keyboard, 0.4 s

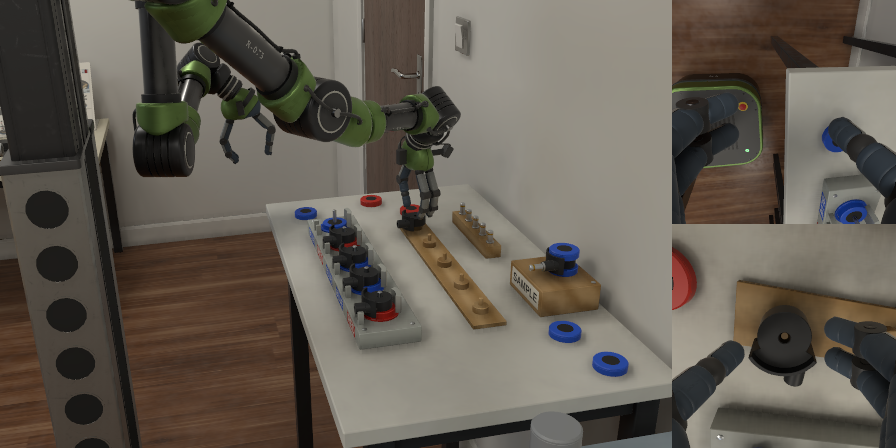R 155 609 1547, 0 100 0, 45 0 -89, 55, tips 0 -36 145, 12 35 147, -12 36 147. L -215 537 1734, 14 99 1, 98 -14 12, 61, tips 0 40 145, 12 -39 147, -12 -39 146. Base. Camera 1510, -1 39 92, 100 3 0

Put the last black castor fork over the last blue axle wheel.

R> f14 x1 L> s1
